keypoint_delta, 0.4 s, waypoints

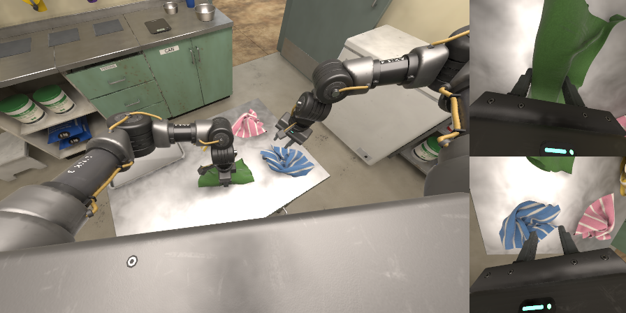R 190 537 378, -15 98 12, -77 -19 61, 42. L -37 679 281, 0 100 0, -10 0 99, 56. Base. Head -7 60. Camera 1535, 1 87 50, 100 -1 0

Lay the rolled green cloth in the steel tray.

R499500500500499500500499500 L499492500501501496500501505 B500500500
